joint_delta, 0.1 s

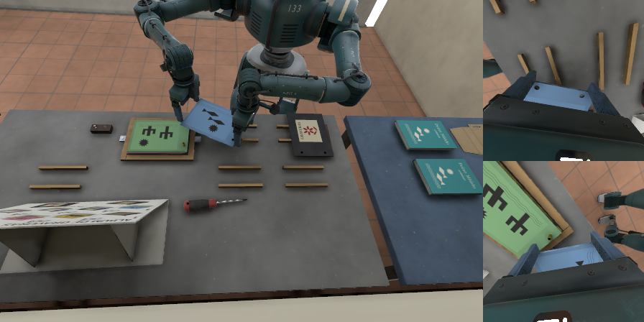R joints 85 37 -81 95 86 -97 -32, 488 -165 949, 0 -1 -100, -100 2 0, 101. L joints 88 20 -85 85 87 -95 -26, 494 59 948, 0 1 -100, 100 -1 0, 101. Torso joints 372. Base. Camera 976 211 1583, -50 -15 -85, -40 91 7

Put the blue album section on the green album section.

R506496492437506515357499 L493464505487498511613499 T504 B500500500
